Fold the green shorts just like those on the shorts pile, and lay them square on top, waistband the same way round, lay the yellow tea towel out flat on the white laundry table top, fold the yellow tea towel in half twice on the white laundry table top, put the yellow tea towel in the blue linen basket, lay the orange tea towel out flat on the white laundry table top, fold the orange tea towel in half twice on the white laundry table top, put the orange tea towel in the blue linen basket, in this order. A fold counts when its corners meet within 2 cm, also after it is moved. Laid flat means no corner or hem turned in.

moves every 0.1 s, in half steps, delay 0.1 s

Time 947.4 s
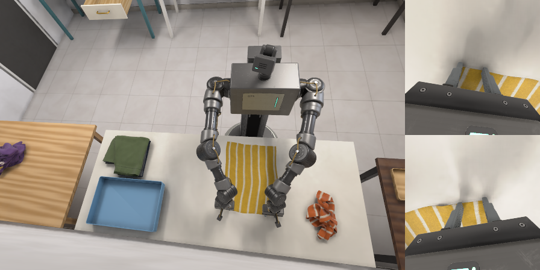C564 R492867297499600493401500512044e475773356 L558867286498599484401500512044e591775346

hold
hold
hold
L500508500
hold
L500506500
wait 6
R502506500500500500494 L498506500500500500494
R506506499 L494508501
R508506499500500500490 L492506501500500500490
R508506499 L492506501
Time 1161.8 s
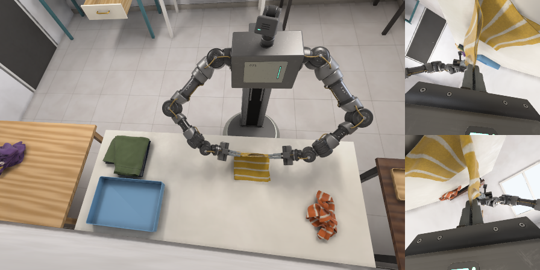C564 R518834369594533488524465591003e423783428 L560835365407536510503534406003e669782397

R492536463535514511500 L504538463532484481500
R493536467535516511500 L504536463532482481500
R493536469535516513500e523496472 L505536465530482481500
R491536469533518513500e523494470 L505536467530482481500
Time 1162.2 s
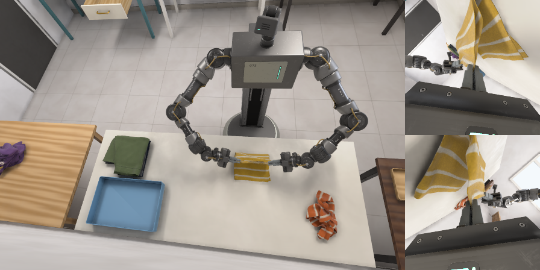C564 R518841361590542488535445576003e428784422 L560842357411545509519553417003e663783394

R491534469533518513500 L505536469530482479500
R491534473533518513500 L505536471530482479500
R491534473535518513500 L505534471530480479500
R491532473535518513500 L507534471530480481500
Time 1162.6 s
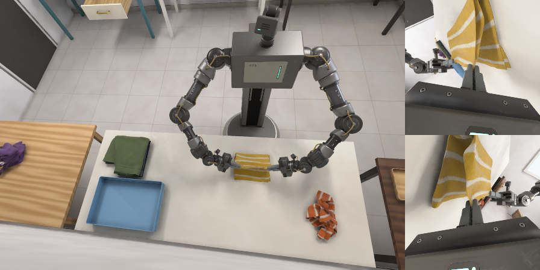C564 R518848355585551489548432556003e434784416 L560849351416554508536566435003e656783390

R491530473533520513500 L507532471530480481500
R491528475533522513500 L505530473528478481500
R491526475531522511500 L505526473528478481500
R491524475531522511500 L506524475528476481500
